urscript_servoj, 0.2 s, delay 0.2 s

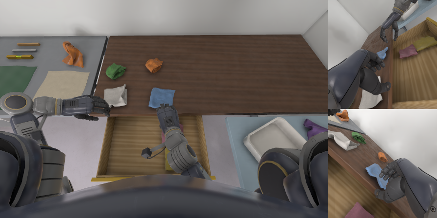R joints 4 -36 -46 122 -56 -37 33, 330 10 866, 44 9 -89, 86 25 45, 34, tips 15 23 124, 21 71 125, 4 71 125, -12 72 122, -28 74 109. L joints 101 27 -68 105 89 -109 -74, 319 262 902, 9 -33 -94, -26 90 -34, 43, tips 15 -18 124, 21 -76 125, 4 -75 125, -12 -76 121, -28 -77 109. Torso joints 571. Base. Head 0 63. Camera 94 1 1412, 45 0 -89, 0 -100 0
servoj([0.0626, -0.6204, -0.8023, 2.1286, -0.9705, -0.6384, 0.5716]) # right
rq_move(166) # right
set_thumb([0.015, 0.023, 0.124]) # right
set_index([0.021, 0.071, 0.125]) # right
set_middle([0.004, 0.071, 0.125]) # right
set_ring([-0.012, 0.072, 0.122]) # right
set_little([-0.028, 0.074, 0.109]) # right
servoj([1.7661, 0.4749, -1.1798, 1.8385, 1.5529, -1.9070, -1.2835]) # left
rq_move(142) # left
set_thumb([0.015, -0.018, 0.124]) # left
set_index([0.021, -0.076, 0.125]) # left
set_middle([0.004, -0.075, 0.125]) # left
set_ring([-0.012, -0.076, 0.121]) # left
set_little([-0.028, -0.077, 0.109]) # left
set_torso([0.571])
set_base([0.000, 0.000, 0.0000])
set_head([0.0014, 1.1010])

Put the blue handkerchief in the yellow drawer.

servoj([0.1770, -0.6741, -0.8930, 2.0224, -1.3716, -0.5930, 0.9367]) # right
rq_move(165) # right
set_thumb([0.015, 0.022, 0.124]) # right
set_middle([0.004, 0.072, 0.125]) # right
set_ring([-0.012, 0.072, 0.121]) # right
set_little([-0.028, 0.073, 0.109]) # right
servoj([1.7672, 0.4736, -1.1808, 1.8376, 1.5515, -1.9071, -1.2854]) # left
set_middle([0.004, -0.076, 0.125]) # left
set_ring([-0.012, -0.075, 0.121]) # left
set_head([-0.0002, 1.1008])
